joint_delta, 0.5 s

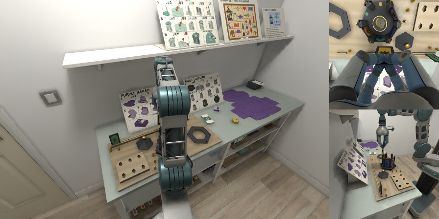R joints 34 -2 10 82 -2 87 -63, 511 -290 288, 0 0 -100, 84 55 0, 4, tips 0 -11 157, 12 0 156, 0 12 156, -11 0 157. Torso joints 583. Base. Camera 8 107 752, 63 -52 -58, -64 -77 0

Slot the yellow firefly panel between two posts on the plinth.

R547507383505529616417496t500510494i487500492m501488493r517500490 B500500500
